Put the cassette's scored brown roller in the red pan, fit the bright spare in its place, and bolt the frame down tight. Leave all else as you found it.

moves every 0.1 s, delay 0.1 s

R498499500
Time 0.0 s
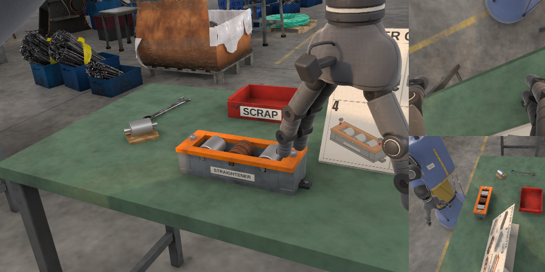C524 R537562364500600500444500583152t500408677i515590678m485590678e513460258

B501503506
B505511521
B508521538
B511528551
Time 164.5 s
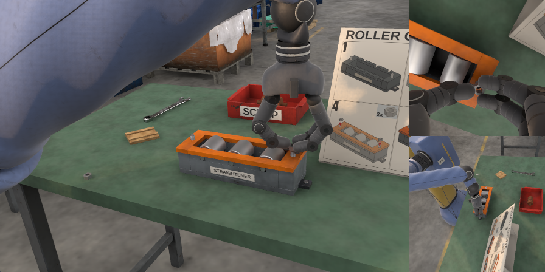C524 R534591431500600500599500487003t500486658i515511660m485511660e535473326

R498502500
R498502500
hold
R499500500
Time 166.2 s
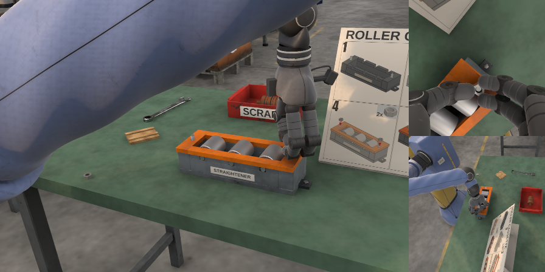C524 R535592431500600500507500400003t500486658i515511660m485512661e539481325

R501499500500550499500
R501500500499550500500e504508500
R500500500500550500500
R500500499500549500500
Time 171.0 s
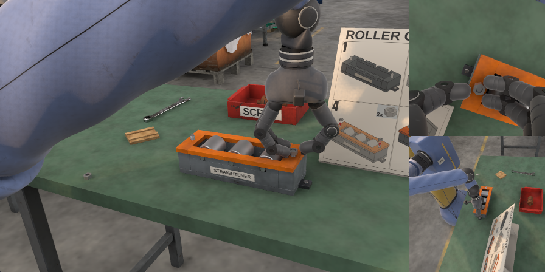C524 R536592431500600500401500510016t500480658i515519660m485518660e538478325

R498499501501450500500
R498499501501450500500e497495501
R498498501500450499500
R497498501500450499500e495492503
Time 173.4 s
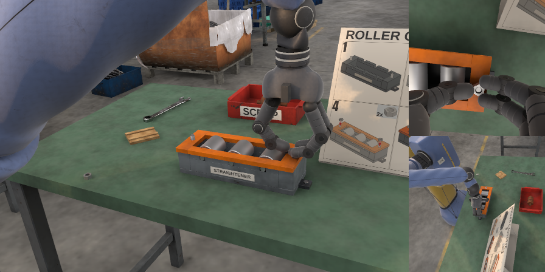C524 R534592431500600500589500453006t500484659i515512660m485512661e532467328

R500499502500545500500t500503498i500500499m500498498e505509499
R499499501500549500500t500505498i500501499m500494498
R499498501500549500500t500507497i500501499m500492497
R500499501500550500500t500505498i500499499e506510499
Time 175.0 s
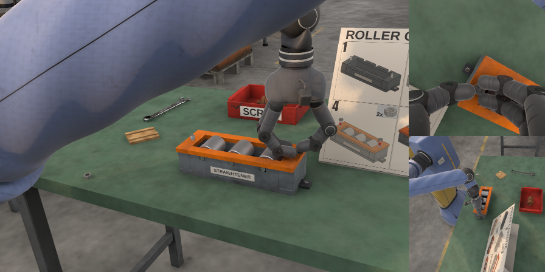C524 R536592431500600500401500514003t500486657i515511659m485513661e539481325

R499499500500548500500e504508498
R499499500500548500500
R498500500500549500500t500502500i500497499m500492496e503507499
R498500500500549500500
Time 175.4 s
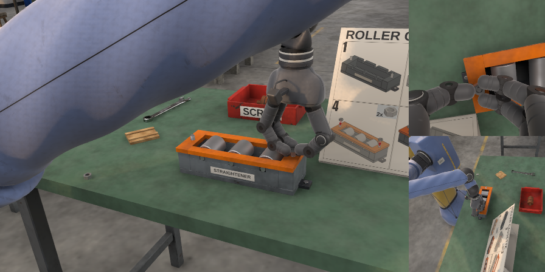C524 R535592430500600500433500574003t500486657i515510660m485513661e541484324

R498500500499548500500
R499500500499549500500e503507501
R498500501500548500500
R498500501500549500500e503507499
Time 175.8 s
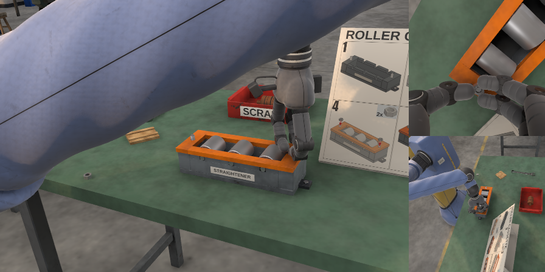C524 R535592430500600500498500600003t500485658i515510660m485512661e542486324

R498500500500548500500
R498500500500548500500e503507500
R498500501500547500500
R499500500500534500500
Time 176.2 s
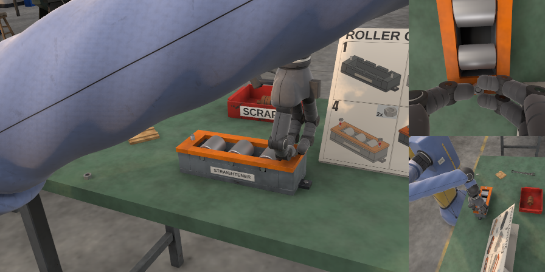C524 R534592430500600500564500577003t500485658i515510660m485512661e543488324

R499500500500515500500
hold
hold
R499500500500498500500t500502500i500499499m500496497e498496500
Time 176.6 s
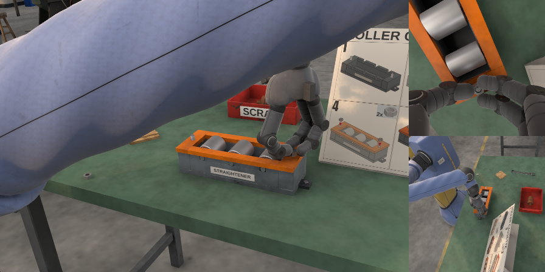C524 R534592431500600500585500553003t500485658i515510660m485511661e543490324

R499500500500497500500t500501500i500499500m500499499e496491501
R499500500500496499500t500499500i500501500m500501500e496491500
R499500500500495499500t500497500i500503500m500503500e496492501
R499500500500494500500t500496500i500504500m500504500
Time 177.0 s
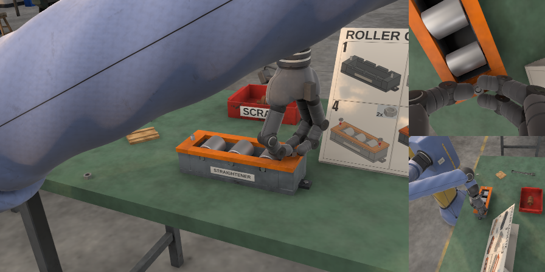C524 R534592431500600500583500556004t500484658i515510660m485512661e542486324

R499499499500493500500t500495500i500508500m500507500
R499498499500486500500t500496500
R498498499500477500500t500499500e499498500
R499498500500465500500i500502501m500501500
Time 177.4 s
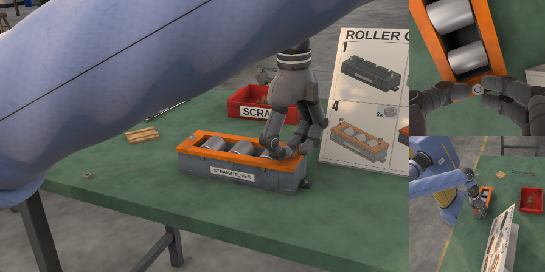C524 R535593430500600500575500566016t500479658i515517659m485518661e541485324

R499498500500456500500e498496500
R500499499500452500500m500500499
R500499499500451500500e498495500
R500498500500452500500
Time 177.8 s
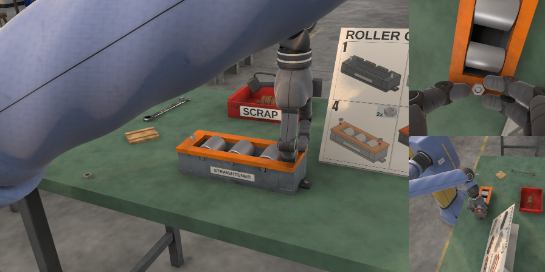C524 R535593430500600500525500597017t500479658i515519660m485519660e540483324

R500498500500451499500e497494501
R499499500500452500500
R499499501500452500500e498495501
R500498501500454500500
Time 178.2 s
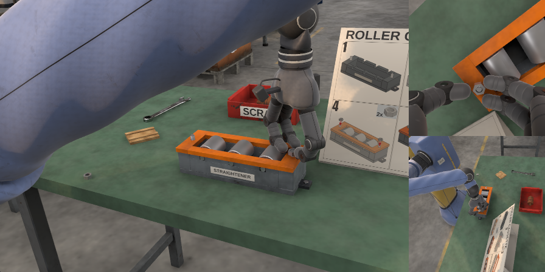C524 R535593430500600500456500590017t500479658i515519660m485519660e539480324

R500498501500454500500e502503499
R499499501501453500500
R499499501501452500500e499498500
R499498501500451499500
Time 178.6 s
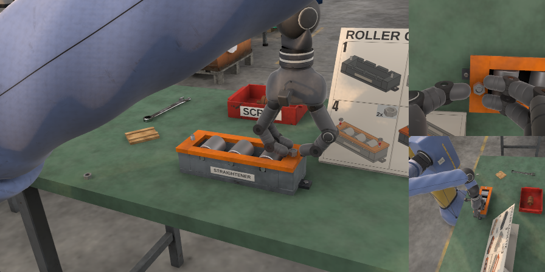C524 R536593431500600500409500542017t500479658i515519660m485519660e538479325

R498498501500451499500
R498499501500451500500e497495502
R499498501500451500500
R498498501500451500500e496493502
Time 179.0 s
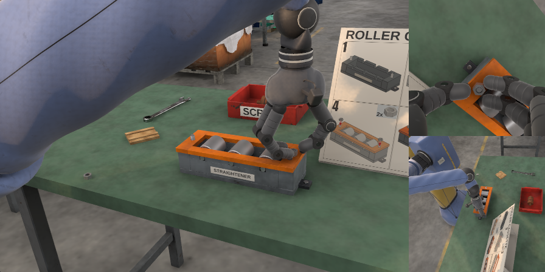C524 R536593431500600500404500471017t500479658i515519660m485519660e537476326

R497498501500452500500
R498498501500451500500e496493502
R498499500501452500500
R498498500501452500500e496493501
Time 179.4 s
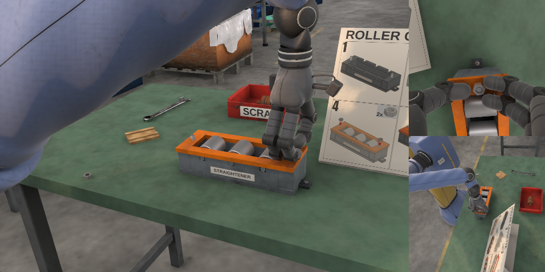C524 R535593431500600499447499415017t500479658i515519660m485519660e535472327

R498498500500451500500
R497498501500451499500
R497499500500452500500e496493502
R498499499500451500500
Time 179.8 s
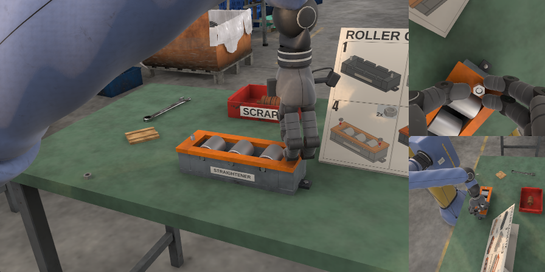C524 R535593432500600500516500401017t500479658i515519660m485519660e533469328

R498498499501452500500e495492501
R498499499501451500500
R498498499500451500500
R498498499500455500500e495493503
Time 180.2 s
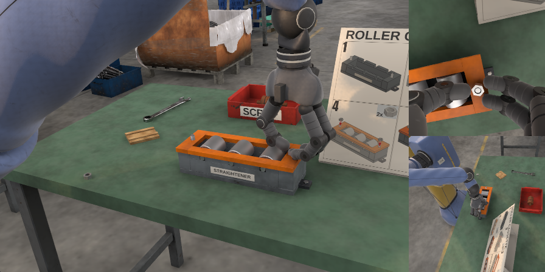C524 R535593431500600500577500437017t500480658i515519660m485519660e530465329

R498498500500471500500
hold
hold
hold
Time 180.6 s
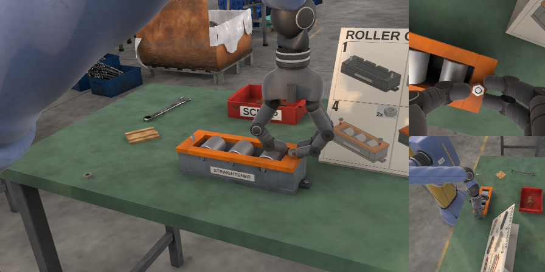C524 R534593431500600500597500475017t500480658i515519660m485519660e528462330

R499498500500502500500t500505501i500495500m500495501e504507497
R498498500500503500500e507511496
R498499500500504500500i500495500m500495500
R499499500500506499500t500504500i500495500m500494500
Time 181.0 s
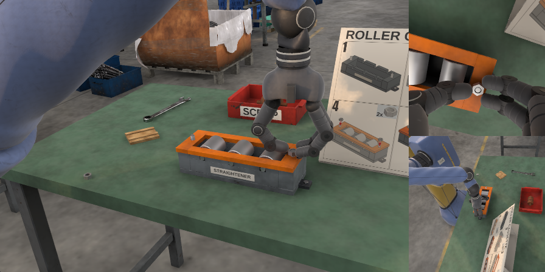C524 R534593431500600500596500473010t500483659i515515660m485516661e529464329

R499499500500513499500t500498500i500495500m500494500
R499499501500521500500i500495500m500494500
R500499501500533500500t500501499i500499499m500499499
R499499502500543500500t500504498i500500499m500498498e506509500
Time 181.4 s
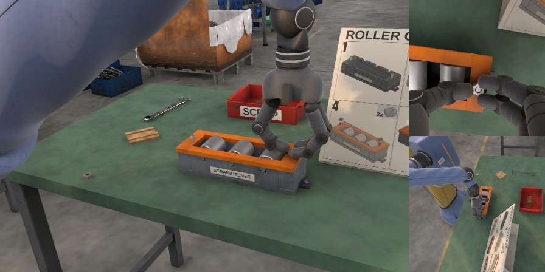C524 R535593431500600500589500455005t500483659i515510661m485511661e531466329

R499499502500549500500t500506497i500499498m500497497
R500499501500550500500t500506497
R500499501500550500500t500505498i500497499m500494497e507511497
R500499501500550500500
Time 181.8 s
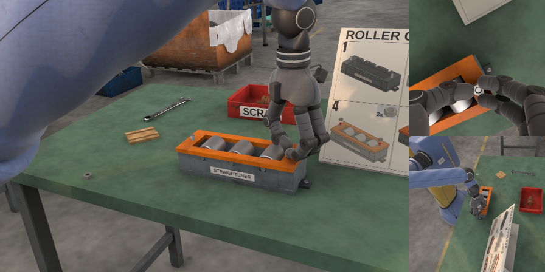C524 R535593431500600500542500409004t500485658i515510659m485512661e533470328

R500499501500550500500
R501499500500550500500m500493496e506510498
R500499500500550500500
R500499500500550499500
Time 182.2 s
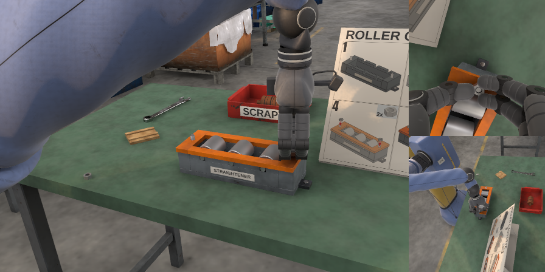C524 R535593431500600500472500404003t500485658i515510660m485512661e535473327

R500499500500549500500e505510499
R500499500499549500500
R500499499500549500500e504509498
R500499499500550500500
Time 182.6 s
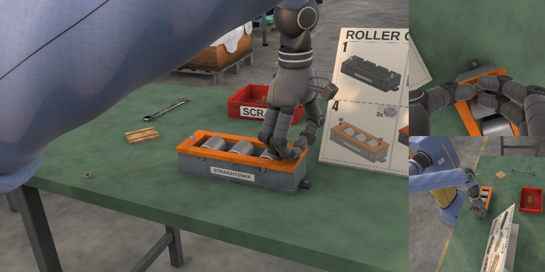C524 R536593431500600500415500447003t500486658i515510660m485512661e537476326

R500499499500550500500e505510498
R499500499500550500500
R499499499500550500500e504509498
R499499499500550500500
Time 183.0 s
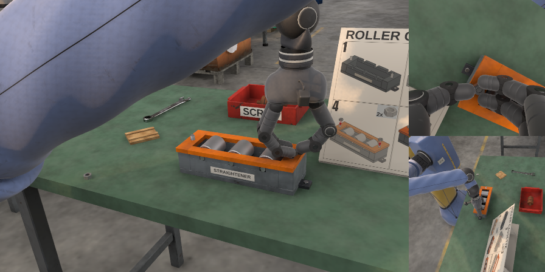C524 R536593431500600500401500517003t500486658i515510660m485512661e539480325

R499500500500550500500e504508499
R499500500500550500500
R498499500500550500500
R499499500500549500500t500503499m500492495e503508499
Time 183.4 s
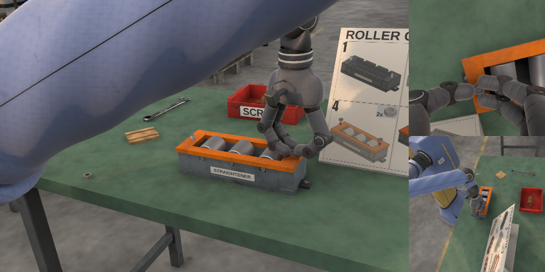C524 R535593430500600500437500578003t500486658i515510660m485512661e540482324

R499500500500550500500
R498499500499550500500e503507500
R499500500500549500500
R498500501500549500500e503507500
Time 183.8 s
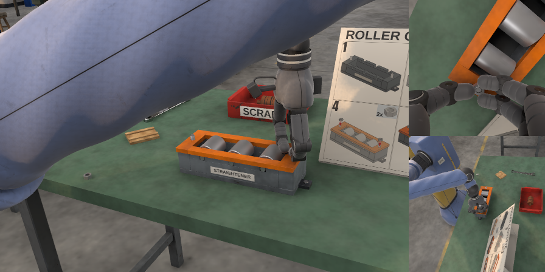C524 R535593430500600500505500600003t500485658i515510660m485512661e541485324

R499499500500550500500
R499499501500550500500e503506500
R499500500500543500500
R499500500500526500500
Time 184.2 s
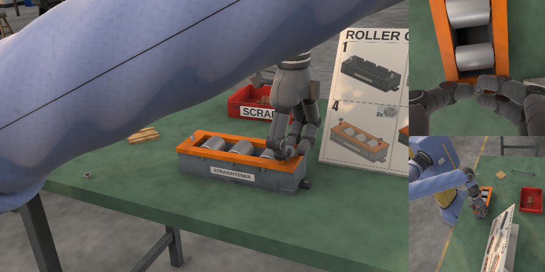C524 R535593430500600500569500572003t500485658i515510660m485511661e542487324

hold
hold
R499499500500500500500
hold
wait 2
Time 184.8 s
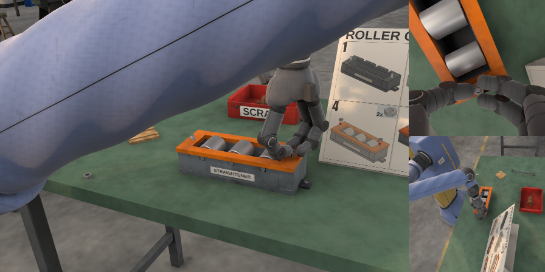C524 R534593431500600500584500554003t500485658i515510660m485511661e543488324

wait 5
R499499500500498500500t500502499i500499499m500496497e499498499
R499499500500497500500t500501500i500499500m500499500e497494500
R499499500500496500500t500499500i500501500m500501500e497492500
R499500499500496500500t500497500i500503500m500503500e497493500
